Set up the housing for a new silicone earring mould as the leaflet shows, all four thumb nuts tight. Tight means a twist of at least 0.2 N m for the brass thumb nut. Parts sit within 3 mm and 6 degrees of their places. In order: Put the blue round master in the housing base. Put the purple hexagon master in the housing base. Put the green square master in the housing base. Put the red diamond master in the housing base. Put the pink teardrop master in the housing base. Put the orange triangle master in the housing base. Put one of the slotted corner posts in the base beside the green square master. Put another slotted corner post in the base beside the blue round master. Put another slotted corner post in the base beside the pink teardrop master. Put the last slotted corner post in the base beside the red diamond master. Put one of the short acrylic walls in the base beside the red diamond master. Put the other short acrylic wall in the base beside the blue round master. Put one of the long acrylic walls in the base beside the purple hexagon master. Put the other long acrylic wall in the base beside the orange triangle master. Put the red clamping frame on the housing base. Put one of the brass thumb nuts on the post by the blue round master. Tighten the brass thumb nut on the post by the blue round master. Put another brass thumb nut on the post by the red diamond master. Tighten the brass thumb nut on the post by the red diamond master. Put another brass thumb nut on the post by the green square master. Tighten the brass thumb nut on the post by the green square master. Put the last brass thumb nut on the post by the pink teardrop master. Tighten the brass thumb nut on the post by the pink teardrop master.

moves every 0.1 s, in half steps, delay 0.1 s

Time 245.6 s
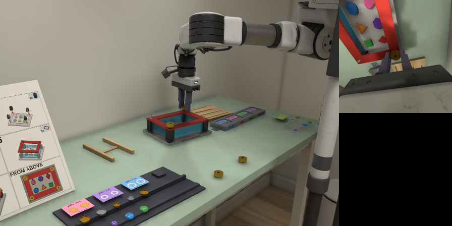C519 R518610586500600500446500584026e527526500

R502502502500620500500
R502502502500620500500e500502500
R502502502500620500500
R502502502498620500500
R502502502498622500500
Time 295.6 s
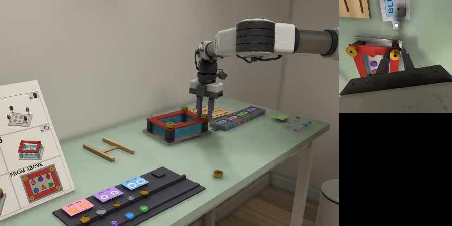C519 R536610564500600500589500454033e555528480

R500500500500472500500
hold
R500500500
R500500500500510500486
R500500500500550500500
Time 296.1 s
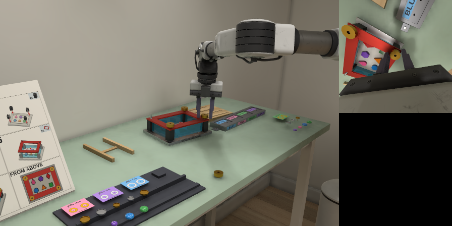C519 R536610564500600500599500485033e555528480

R500500500500594500500
R500500500500616500500
R500500500500620500500
R502500500500620500500
R502500500500620500500
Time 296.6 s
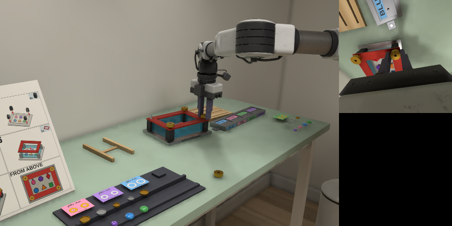C519 R536610564500600500550500413026e555528479

R502500500500620500491
R502500500498622500500e500508498
R502500498498622500500
R502500498500620500500
R502500498500620500500
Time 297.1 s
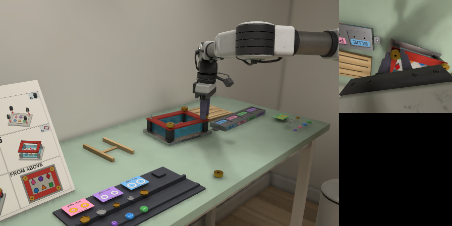C519 R536610564500600500445500416026e555530479

R502500498498622500500
R502500498498622500500
R502500498498620500500
R500500498498620500500
R500500498498620500500
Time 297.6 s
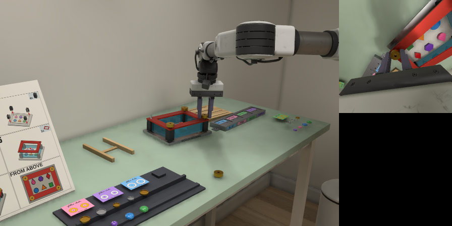C519 R536610564500600500400500500026e555529479

R500500500498622500500
R502500500498622500500e500504500
R502500500498620500504
R502500500500620500500
R502500500500622500500
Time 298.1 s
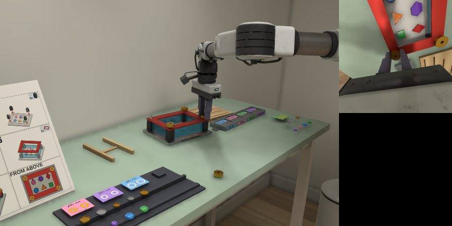C519 R535610564500600500455500589025e555530479

R502500500498622500500
R502500500498620500500
R502500498498620500500
R502500498498620500500
R502500498498606500510
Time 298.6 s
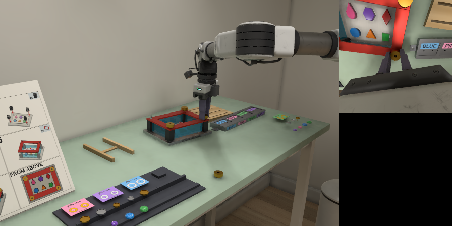C519 R535610564500600501559500581025e555530479

R502500498498524500508
R500500500500434500500e500504500
R500500500500388500500
R500500500500380500500
R500498500500380500500
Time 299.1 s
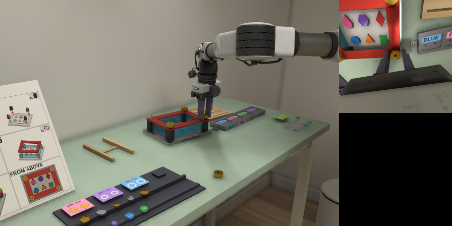C519 R536610564500600500558500582033e555530479

R500500500500380500500
R500500500502378500500e500508498
R500500500502378500500
R500500500502380500500
R500502500500380500500
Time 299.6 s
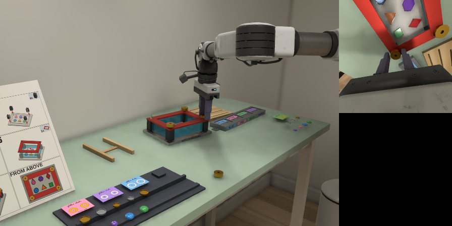C519 R536610564500600500453500588033e555530479

R500500500500380500500
R500500500500380500500
R500500500502380500500
R500500500502380500500
R500500500500378500500
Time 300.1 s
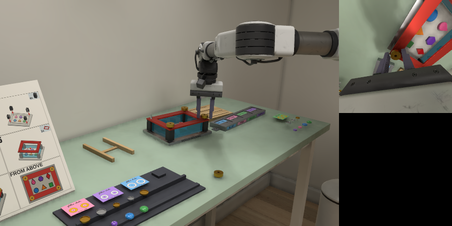C519 R536610564500600500400500499033e555530479

R500500500500378500500
R500500500500380500500
R500500500502380500500e500504500
R500500500502380500500
R500500500500380500500
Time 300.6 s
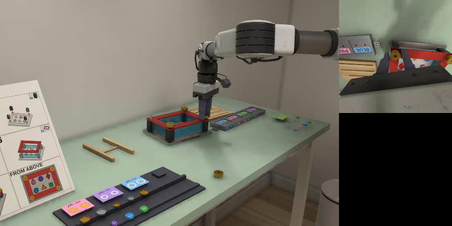C519 R536610564500600500456500410033e555529479

R500500500500380500500
R500500500500380500500
R500500500500380500500e500502500
R500498500500378500500
R500500500502378500500
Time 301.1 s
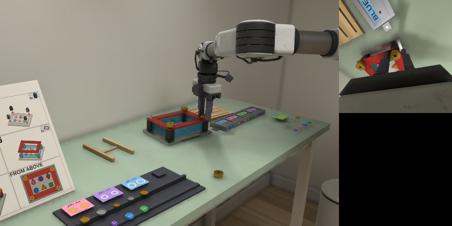C519 R536610564500600500560500420033e555529479

R500500500502396500486
R500500500500478500500
R500500500498566500500
R500500500498612500500
R502500500500620500500
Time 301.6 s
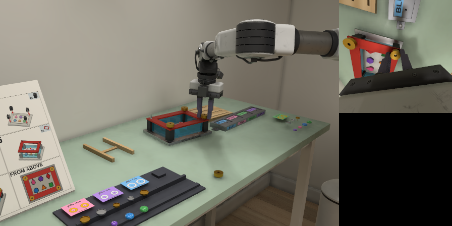C519 R536610564500600500588500452026e555528479

R502500500500620500491
R502500500498620500500e500508498
R502500500498622500500
R502500500498622498500
R502500498498620498500
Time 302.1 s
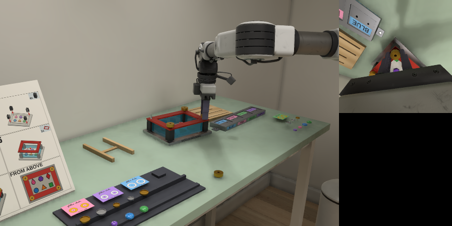C519 R536610564500600500497500400026e555529479

R502500498500620500500
R502500498500620500500
R502500498498620500500
R502500498498622500500
R502500498498616500500
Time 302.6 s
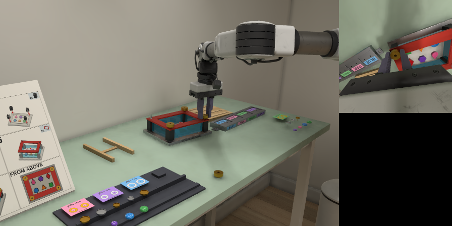C519 R536610564500600500410500457026e555529479

R502500498498588500500
R500500498498558500500
R500500498500544500500
R500500498500540500500
R500500498500540500500e500506500
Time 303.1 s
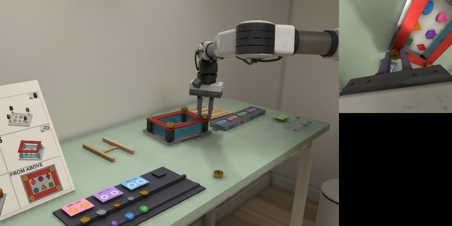C519 R536610564500600500405500533026e555529479

R500500498498544500500
R500500498498572500500
R500500498498602500500
R500500498500616500500
R500500498500620500500
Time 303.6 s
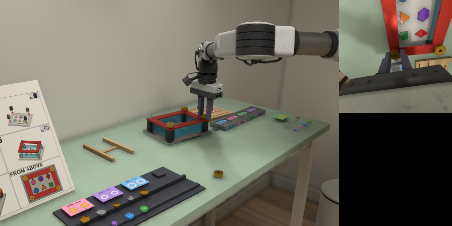C519 R536610564500600500437500578026e555530479

R500500498498620500500
R500500498498620500500
R500500498498620500500
R500500498498620502500
R500500500500622502500
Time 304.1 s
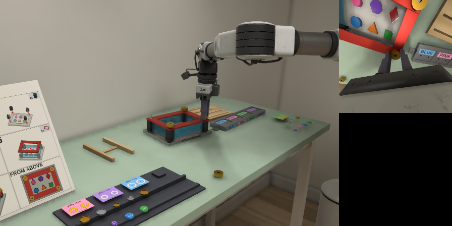C519 R536610564501600500550500587026e555529479

R500500500498614500500
R500500500498572500500
hold
R500500500500504500500
hold
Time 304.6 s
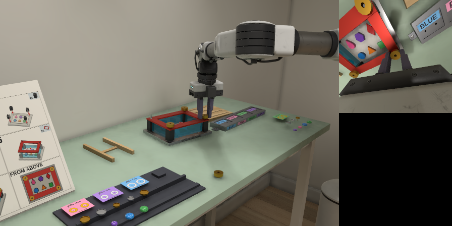C519 R536610564500600500592500539026e555529479

hold
R500500500500454500510e500510498
R500500500500408500506
R500500500502386500500
R500500500502386500500
R500500500500386500500
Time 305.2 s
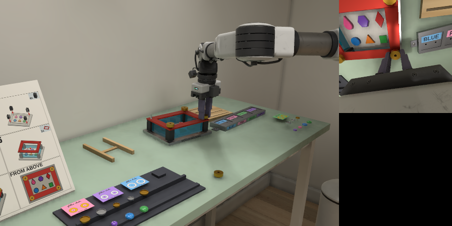C519 R536610564500600500560500580026e555530479

R500500500500384500500
R500500500500384500500
R500500500500386500500
R500500500502386500500
R500500500502386500500
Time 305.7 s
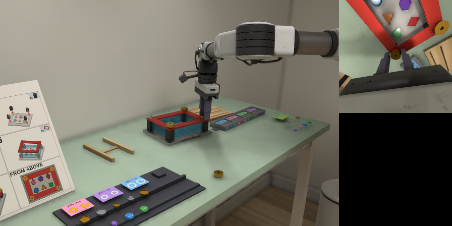C519 R536610564500600500451500587032e555530479

R500500500500386500500
R500500500500386500500
R500500500500384500500e500506500
R500500500502384500500
R500500500502386500500
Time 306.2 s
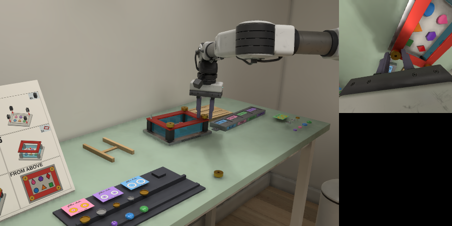C519 R536610564500600500401500512032e555530479

R500500500500402500486
R500500500500478500500
R500500500500562500500
R500500500500606500500
R500500500500614500500
